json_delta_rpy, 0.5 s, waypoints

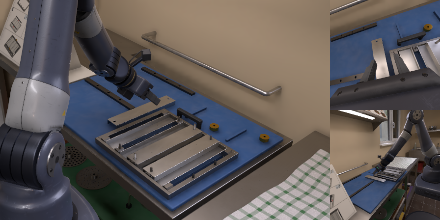R 527 190 84, 70 0 -72, 1 -100 1, 49. Base. Camera -200 -623 694, 60 61 -51, 73 -68 5

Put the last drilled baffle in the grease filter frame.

{"arm": {"position": {"x": 5.7, "y": 26.1, "z": -18.5}, "rotation": {"roll": 0.5, "pitch": -1.1, "yaw": -0.9}}}
